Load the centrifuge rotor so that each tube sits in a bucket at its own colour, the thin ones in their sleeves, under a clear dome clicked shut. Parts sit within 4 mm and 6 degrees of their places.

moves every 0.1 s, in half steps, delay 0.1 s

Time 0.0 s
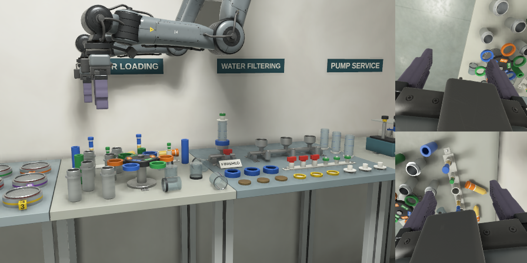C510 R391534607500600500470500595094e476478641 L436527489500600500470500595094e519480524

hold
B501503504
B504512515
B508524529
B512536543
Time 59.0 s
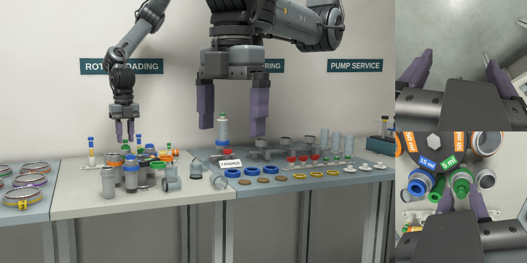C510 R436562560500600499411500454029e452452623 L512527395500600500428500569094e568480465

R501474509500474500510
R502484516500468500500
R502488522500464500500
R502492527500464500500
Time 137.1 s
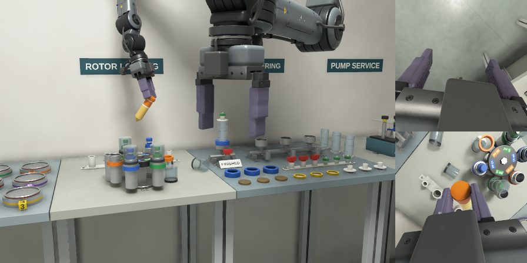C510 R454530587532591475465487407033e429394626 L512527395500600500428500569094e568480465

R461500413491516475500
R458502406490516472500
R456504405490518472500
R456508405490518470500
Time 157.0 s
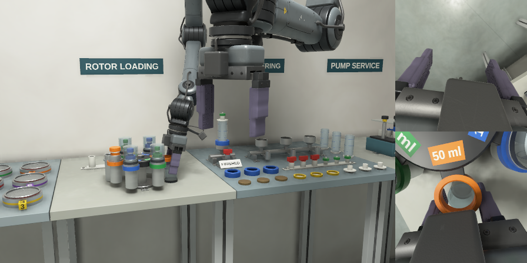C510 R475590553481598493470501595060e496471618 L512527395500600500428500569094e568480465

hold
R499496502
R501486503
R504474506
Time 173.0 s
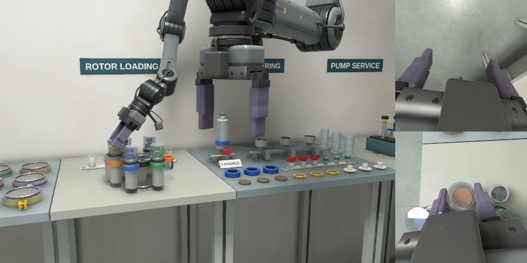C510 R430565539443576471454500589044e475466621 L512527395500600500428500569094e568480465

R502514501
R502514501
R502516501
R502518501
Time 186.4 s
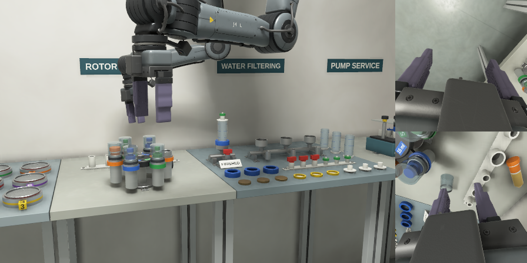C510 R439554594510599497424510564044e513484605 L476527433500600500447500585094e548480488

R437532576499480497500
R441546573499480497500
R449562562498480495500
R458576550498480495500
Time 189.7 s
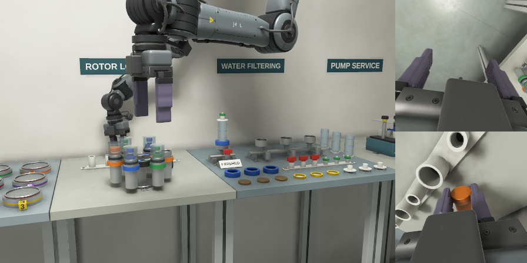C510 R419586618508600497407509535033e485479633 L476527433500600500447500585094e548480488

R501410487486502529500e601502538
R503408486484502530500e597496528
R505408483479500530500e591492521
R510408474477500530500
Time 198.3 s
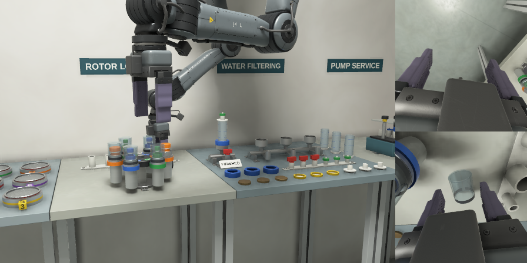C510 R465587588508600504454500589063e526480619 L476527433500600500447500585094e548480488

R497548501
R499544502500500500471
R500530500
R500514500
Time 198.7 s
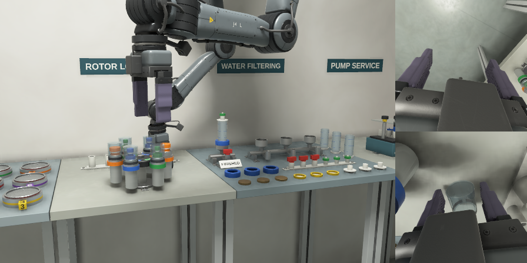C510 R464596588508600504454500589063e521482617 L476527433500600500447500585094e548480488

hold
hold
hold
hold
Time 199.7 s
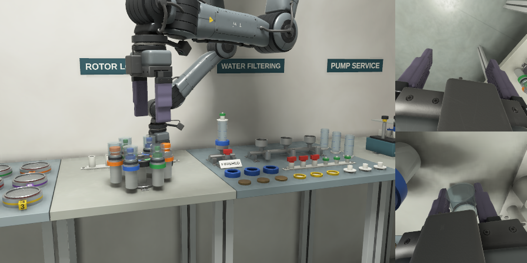C510 R464592588504600500452502588045e527480619 L476527433500600500447500585094e548480488

R495452491478492523500
R495450491477492525500
R496448490476492527500e558472510
R496448490475490524500e550472509
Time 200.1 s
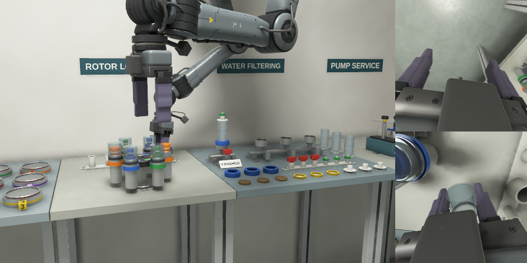C510 R463581587486598484446506584045e541474623 L476527433500600500447500585094e548480488

R494448487475490524500
R495448485477492525500
R500448483477492525500
R502448479474492526500
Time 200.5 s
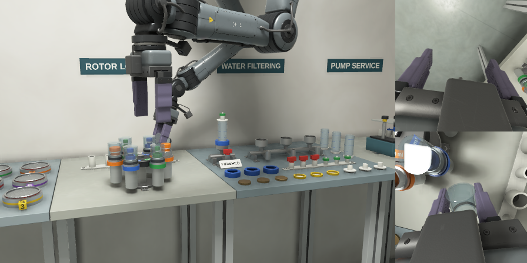C510 R462569583469589465439510579045e549468626 L476527433500600500447500585094e548480488

R501448477474490526500
R502450473477490525500
R504454467477492525500
R507458462475492524500
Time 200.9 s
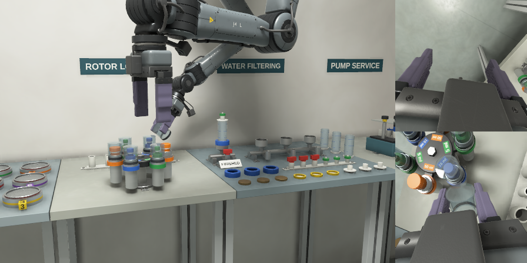C510 R462557578456573448431510572045e554463630 L476527433500600500447500585094e548480488

R510466459477490525500
R511474457478490523500
R509484461481494520500
R507492466484494517500
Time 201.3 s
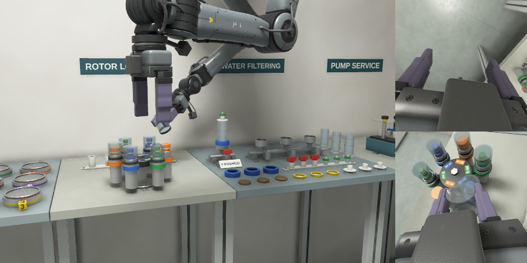C510 R465550569448554433425509565045e555463630 L476527433500600500447500585094e548480488

R510496463484494517500
R511496457481492520500
R513496451478492522500
R513496451478492523500
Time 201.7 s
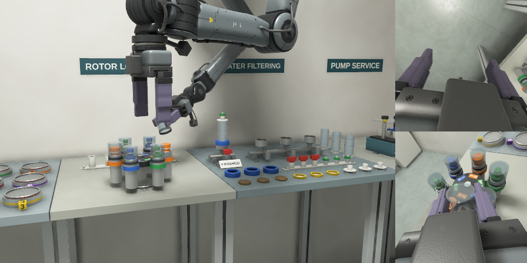C510 R467549560445536424421506560045e550467630 L476527433500600500447500585094e548480488

R515502452478490523500
R515508458478492522500
R509514473484494517500
R504516489491496512500
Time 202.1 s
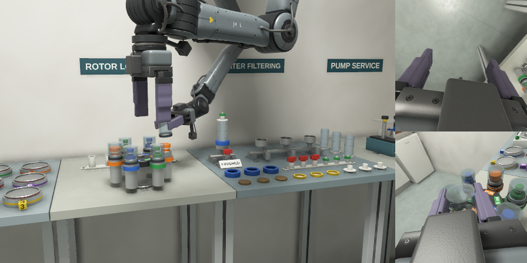C510 R470550550445513417417501555045e539474628 L476527433500600500447500585094e548480488

R501510498
R501504498
hold
hold
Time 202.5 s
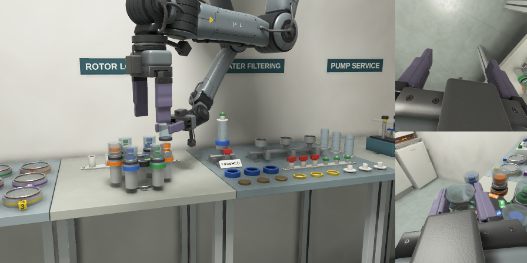C510 R470552549446509416416500554045e536475628 L476527433500600500447500585094e548480488

R499512502
R501524503
R499526502497500501500
R500528500
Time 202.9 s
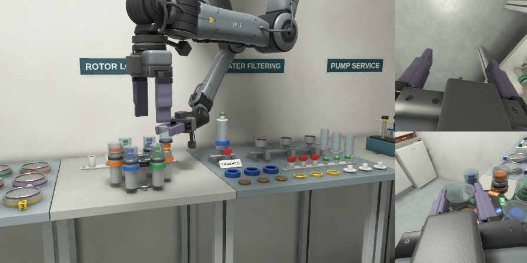C510 R470555549446509416416500554045e532477627 L476527433500600500447500585094e548480488

R500528500
R500528500
R500530500
R498528499
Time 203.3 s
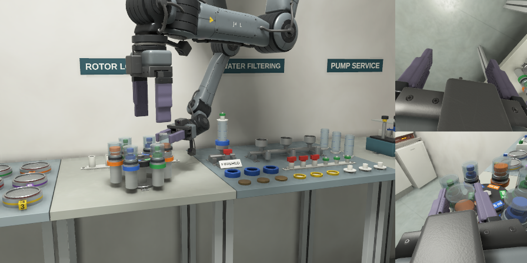C510 R470562549446508416416500554045e524480625 L476527433500600500447500585094e548480488

R498522499
R500516500
R502516501503500499500
R502518501
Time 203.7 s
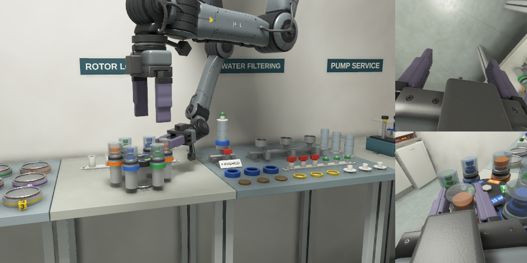C510 R470565549446507416416500554045e520481623 L476527433500600500447500585094e548480488

hold
hold
R501518503
R502516501505500498513
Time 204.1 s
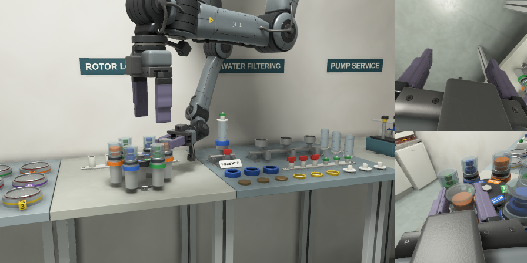C510 R470565549446506416416500554045e520481623 L476527433500600500447500585094e548480488

R502508501
R502502501
hold
hold
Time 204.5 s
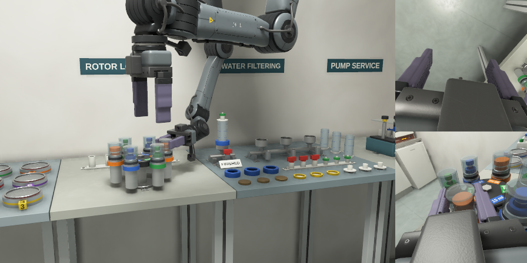C510 R470565549446507416416500554048e521481624 L476527433500600500447500585094e548480488

hold
hold
hold
R500480500
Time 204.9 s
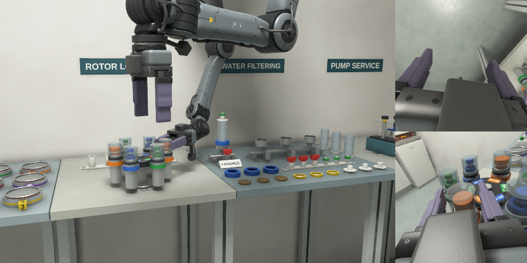C510 R470565549446508416416500554058e522481624 L476527433500600500447500585094e548480488

R500456500500500500536
R502432501e575472517
R500414500
R500410500
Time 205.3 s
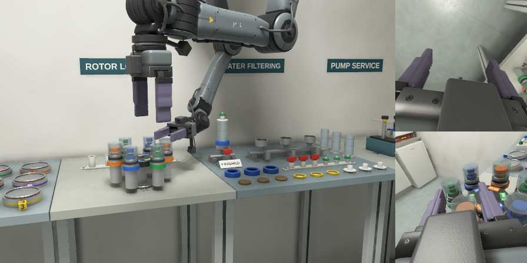C510 R470553549446509416416500554058e537475628 L476527433500600500447500585094e548480488

R499414502
R499432502
R500456500
R499478497
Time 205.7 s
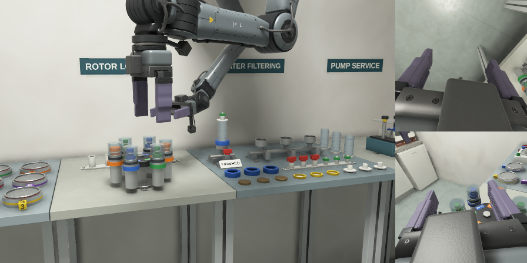C510 R470537549446509416416500554094e549468630 L476527433500600500447500585094e548480488

hold
R500498500
hold
hold
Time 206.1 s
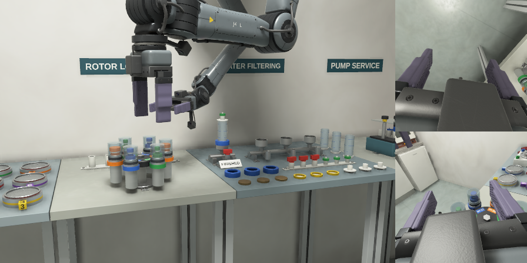C510 R470535549446508416416500554094e549467630 L476527433500600500447500585094e548480488

hold
hold
hold
hold
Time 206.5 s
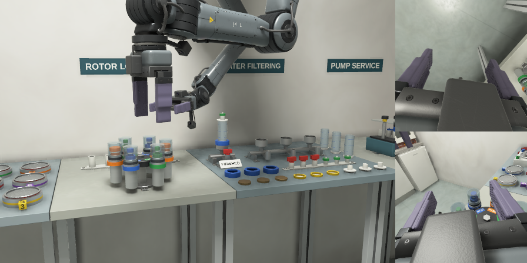C510 R470535549446508416416500554094e549467630 L476527433500600500447500585094e548480488

hold
hold
hold
hold
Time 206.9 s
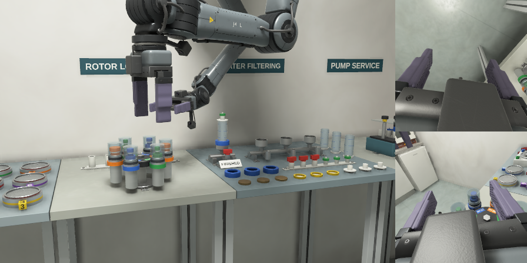C510 R470535549446508416416500554094e549467630 L476527433500600500447500585094e548480488

done
